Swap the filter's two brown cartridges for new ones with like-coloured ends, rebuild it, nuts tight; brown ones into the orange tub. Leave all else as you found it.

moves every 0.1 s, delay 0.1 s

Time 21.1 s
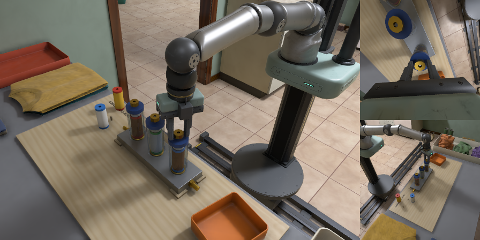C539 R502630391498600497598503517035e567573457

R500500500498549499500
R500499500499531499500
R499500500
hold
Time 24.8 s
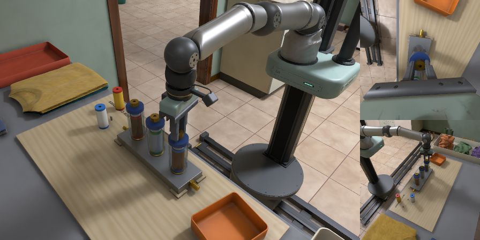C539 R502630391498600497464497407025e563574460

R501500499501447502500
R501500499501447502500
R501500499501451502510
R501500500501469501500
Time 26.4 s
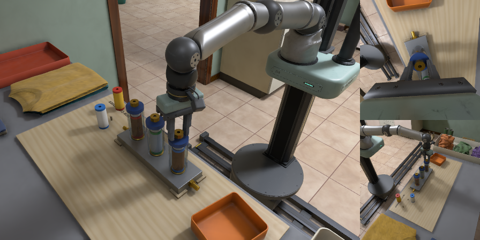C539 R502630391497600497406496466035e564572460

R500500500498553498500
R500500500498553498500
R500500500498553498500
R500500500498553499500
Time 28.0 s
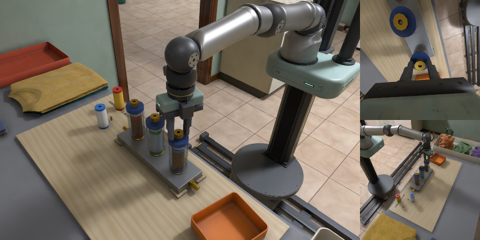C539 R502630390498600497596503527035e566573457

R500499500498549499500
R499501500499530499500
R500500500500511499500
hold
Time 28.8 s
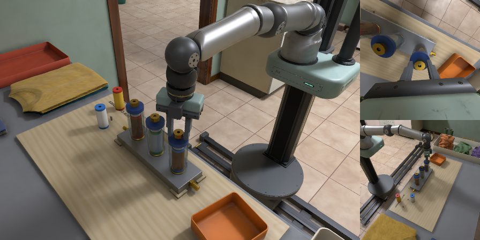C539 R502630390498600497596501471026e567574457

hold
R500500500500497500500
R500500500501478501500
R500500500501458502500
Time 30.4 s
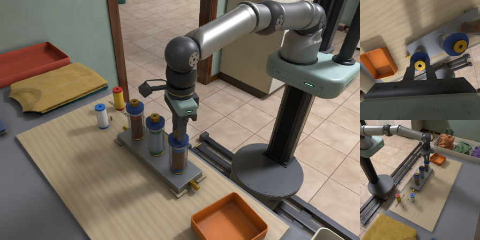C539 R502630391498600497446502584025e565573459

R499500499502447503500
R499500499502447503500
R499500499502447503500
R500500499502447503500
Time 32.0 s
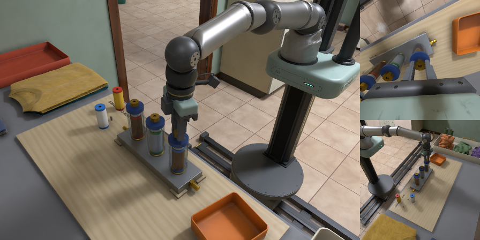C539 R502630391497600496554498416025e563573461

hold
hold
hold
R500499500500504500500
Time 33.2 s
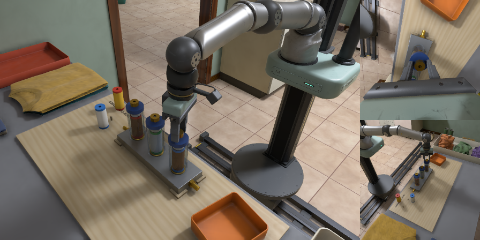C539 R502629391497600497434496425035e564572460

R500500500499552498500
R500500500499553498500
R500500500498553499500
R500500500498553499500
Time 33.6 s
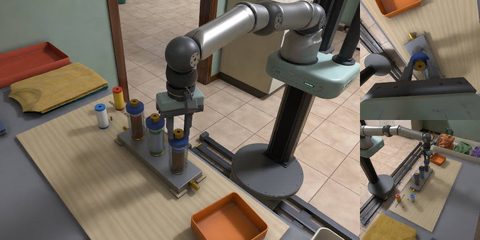C539 R502629391497600497401497486035e564572460

R500500500498553498500
R500501500499552498500
R500500500499553498500
R500499500498553498500
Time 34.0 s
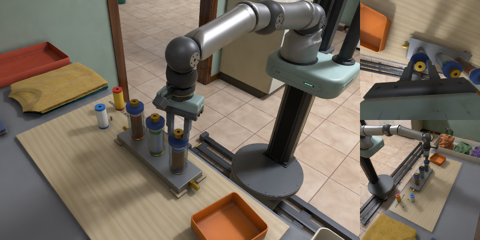C539 R502629391497600497421499561035e565573459

R500501500498552499500
R500500500498553499500
R501499500498553498500
R500500500498552498500
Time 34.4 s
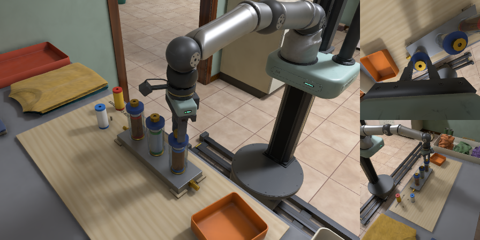C539 R502629390497600497499503600035e566572459

R500500500498553498500
R500500500499553498500
R499500500499553498500
R500501500498553498500
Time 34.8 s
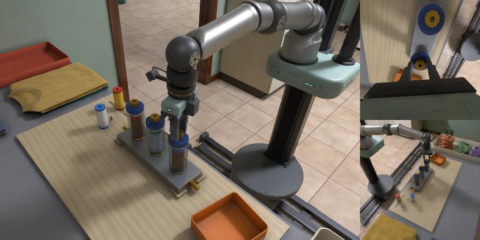C539 R502629391497600497564504577035e566573458

R500500500498552499500
R500499500499552499500
R500500500499553498500
R500500500498549498500
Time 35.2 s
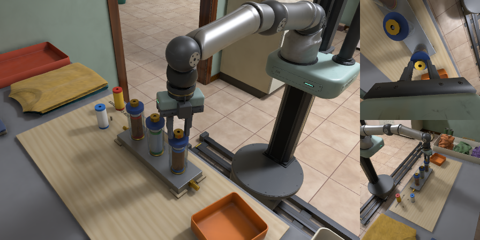C539 R502629391497600497600503508035e567573457

R500500500499531499500
R500500500500511500500
hold
hold
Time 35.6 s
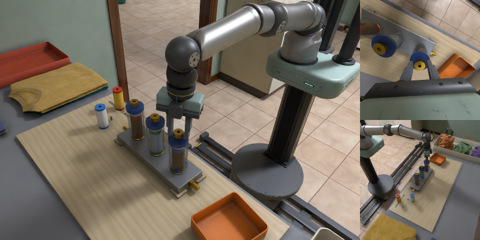C539 R502629391497600497595502470035e567573457

R500500500500499500481
hold
R500500500500500500500
hold
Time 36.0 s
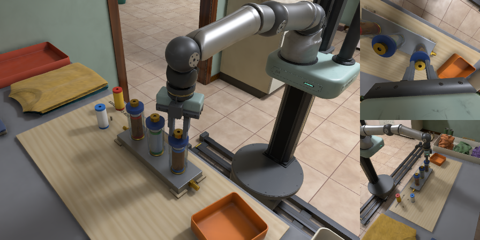C539 R502629391497600497596502471026e567573457

R500500500500496500500
R500500500501478501500
R500500500501458501500
R500500500502448502500
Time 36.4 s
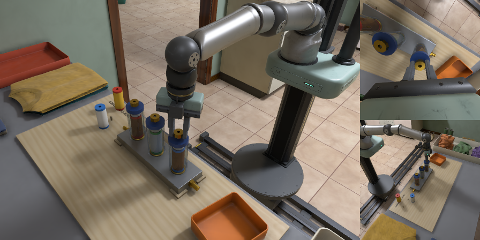C539 R502629391498600497600502493025e566573458

R500500500502446503500
R500500499502446503500
R500499499502446503500
R500499499501446503500
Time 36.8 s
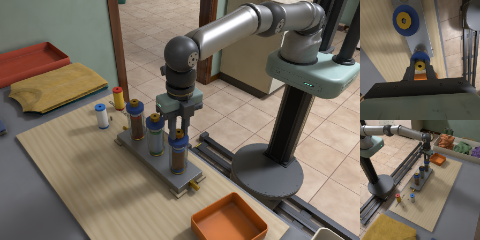C539 R502629391498600497573503568025e566574458

R500499499501446503500
R500499499501447503500
R500499499501447502500
R500499499501446502500
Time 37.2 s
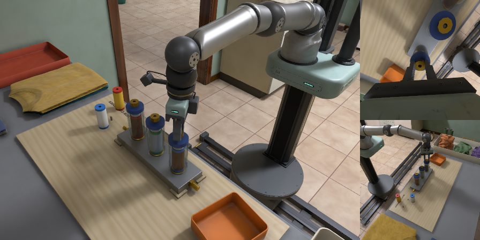C539 R502629391498600497491503600025e565573458

R500499499501446502500
R500499499501446502500
R500499499502446502500
R500499499502446503500
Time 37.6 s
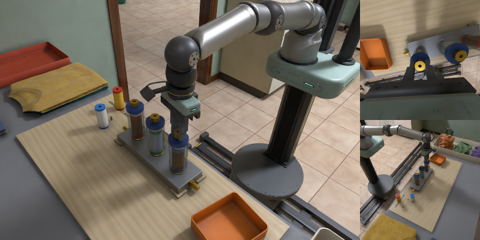C539 R502629391498600497428501569025e565574459

R500499499502446503500
R500499499502446503500
R500499499502446503500
R500499499502446503500
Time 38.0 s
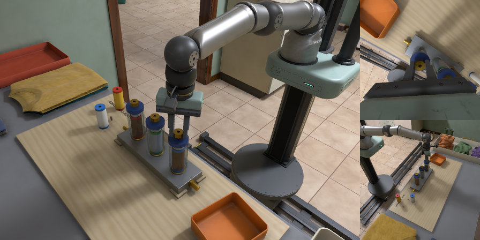C539 R502629391498600497400498495025e564574460

R500499499502446503500
R500499499501446503500
R500499500501447502500
R500499500501447502500
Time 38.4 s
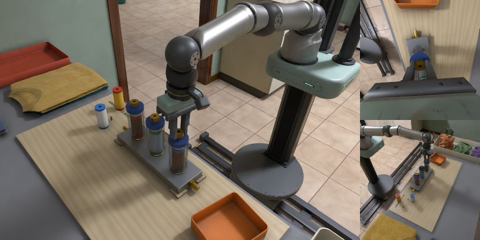C539 R502629391497600497436496424025e564573460

R500499500502446502500
R500498500502447502500
R499499500501451501500
R500499500500469501500
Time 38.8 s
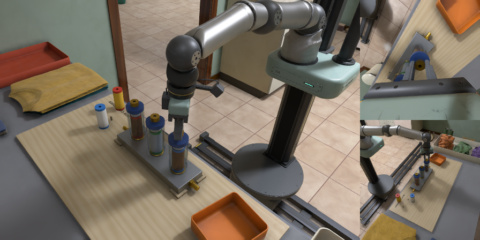C539 R502629391497600497510498401025e563573461

R500500499500489500500
hold
hold
R501490500500504501500
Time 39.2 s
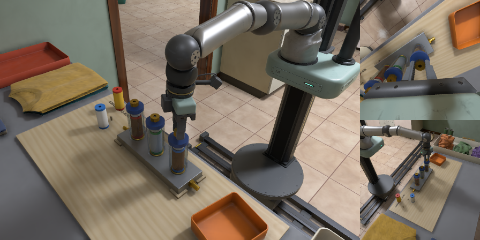C539 R502628391498600497528498404025e563573460

R504481500500509500500
R512482500501513498500
R520491499503516497500
R527500499502516498500
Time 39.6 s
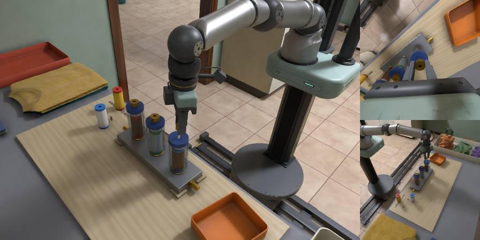C539 R506622390499600498514499401025e565568460

R531507500501515499500e508459513
R533512497500516499500
R534517490500517499500
R531520483500517500500
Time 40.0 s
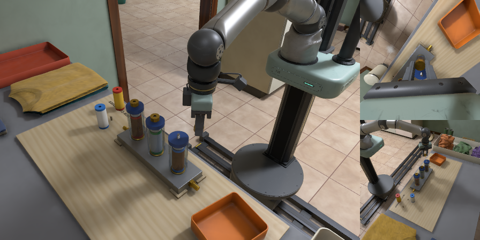C539 R519626389500600500489500401025e570554463

R525522478500517500500
R518529478500518500500
R513535482500518500500
R508539488500517500500
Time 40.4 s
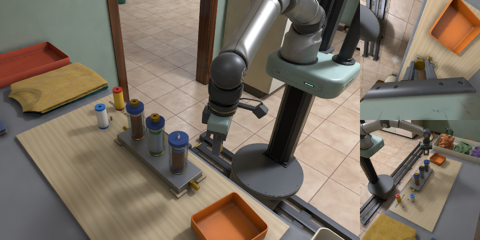C539 R530638380500600500463500407025e574561456

R505542493500517500500
R503542496499518500500
R501542499499518500500
R500538499500517500500
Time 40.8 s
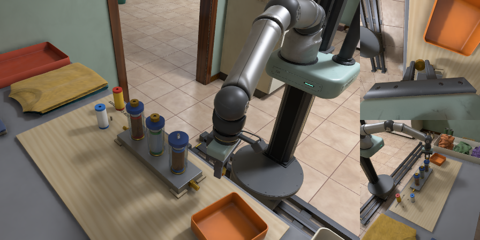C539 R532656378500600500439500421025e574571452

R500532499500517500500
R500523500500515500500
R499515501500512500500
R500508500500507500500
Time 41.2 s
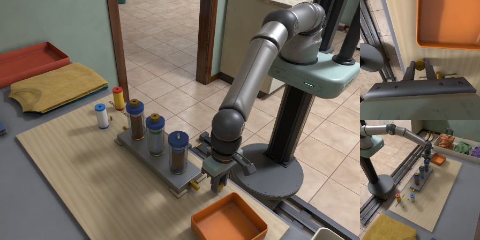C539 R532669378500600500422500437025e574578450

hold
hold
R500501500500500500517
hold
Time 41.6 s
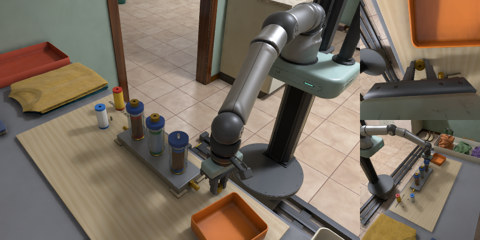C539 R532670378500600500419500441027e574578450

hold
hold
R500496500500501500500
R500484500499504500500
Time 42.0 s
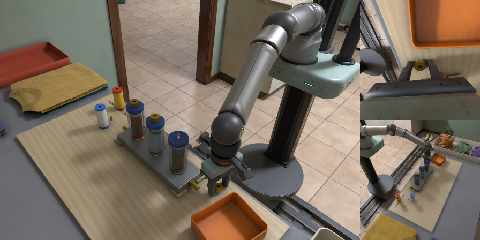C539 R532670378500600500419500441042e574578450

R500470500498508501530
R500458500498513501500
R499452500497516500500
R495449502497517500500
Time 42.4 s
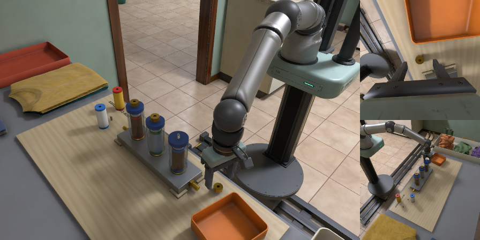C539 R532656377499600497411498454072e576565453

R490450505497517500500
R484454507497517500500
R477458511497518500500
R469465514496518499500
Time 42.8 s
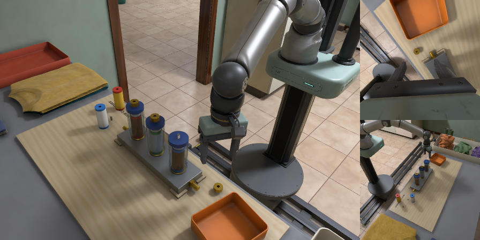C539 R526635380497600493402496479072e576554458

R463473516496517499500
R459482518497517499500
R460489517497517499500
R469502514496517499500
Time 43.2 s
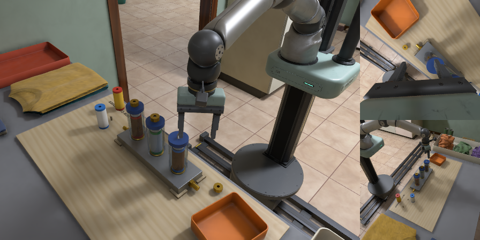C539 R510624387496599488400497506072e569556463

R480514509496516499500
R490522504497513499500
R497523500498509499500
R500516500499505500500
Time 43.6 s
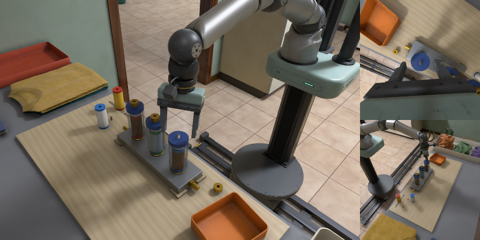C539 R502631390495599484404500529072e566558464

R500508500
hold
hold
R500500500500500500475
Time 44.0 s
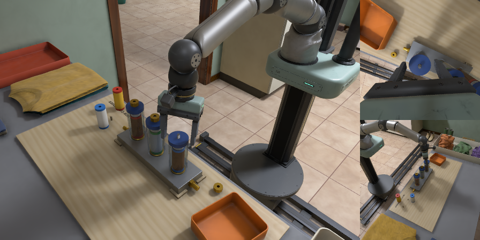C539 R502633390495598484405500530072e566558464

hold
R500500500
hold
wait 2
R500485500
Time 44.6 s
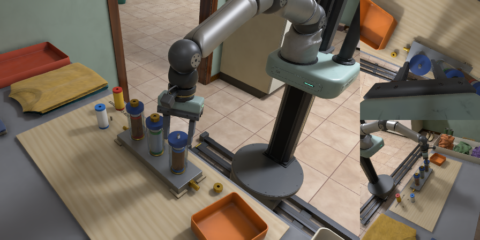C539 R502633390495598484405500530056e566558464

R500469501
R500461505500499500500
R498463511
R496474522500498500500
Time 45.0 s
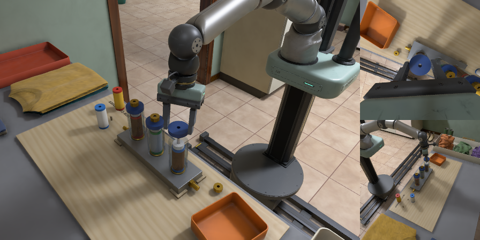C539 R502621392495598483404500530056e568553467

R495489533500497500500
R493505540500497500500
R492517544500498499500
R491524545500498499500
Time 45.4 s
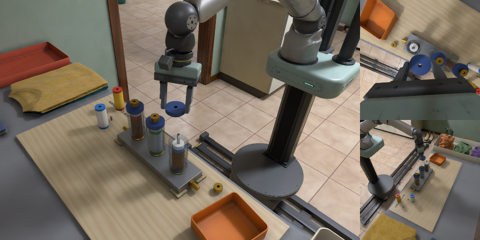C539 R499618406495598483403500526056e567541477

R490526545500497500500
R487528542
R483529539500498500500
R477530536500497500500
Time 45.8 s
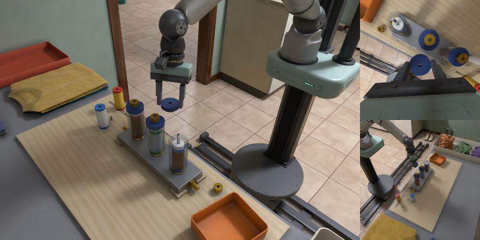C539 R494630425496598483403500523056e563539486

R473530534500497500500
R470529532501498500500
R468528529501498501500
R466528527500497501500
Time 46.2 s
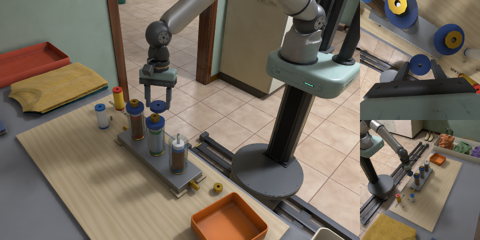C539 R481643440497599483402500519056e553549492

R464529526500497500500
R463529525500498500500
R465530522500498500500
R471531518
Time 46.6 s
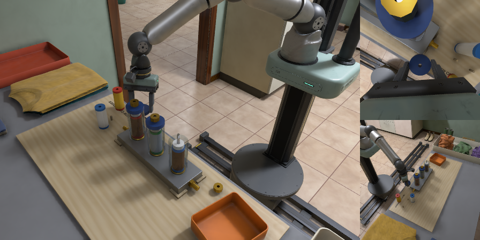C539 R465656451498599483401500515056e542567496

R477531514500499501500
R487524508
R495515503
R499507500
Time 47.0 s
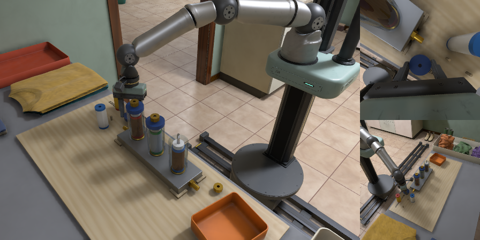C539 R457667456498599483401500513056e538581497

hold
hold
R500500500500500500516
hold
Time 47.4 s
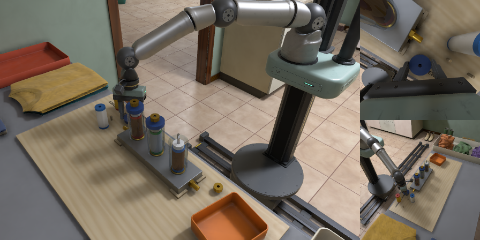C539 R457668456498599483401500513058e538581497

hold
R500500500
R501492499
R504477498
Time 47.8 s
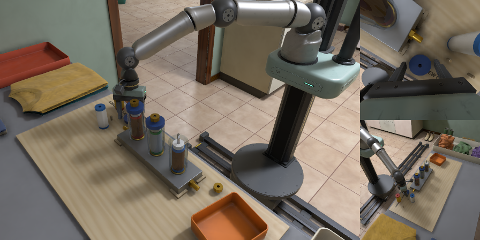C539 R457667456498599483401500513072e538580497

R512466492499500500500
R524463484498501500500
R533465478498502501500
R538468475497502501500e525448493
